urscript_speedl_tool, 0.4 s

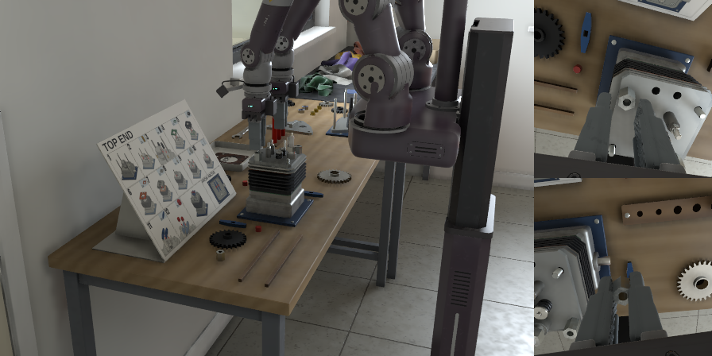R 39 488 1665, 1 100 0, 26 -1 97, 16. L -23 495 1510, 0 100 0, 29 0 96, 25. Base. Camera 694, 0 36 93, 100 0 0

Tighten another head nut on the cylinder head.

speedl(in_tool([0.030, -0.161, 0.013, -0.01, 0.01, -0.52]), a=5) # right
rq_move(255) # right
speedl(in_tool([0.007, -0.162, -0.077, 0.00, -0.01, -0.23]), a=5) # left
rq_move(179) # left
set_base([0.000, 0.000, 0.000])
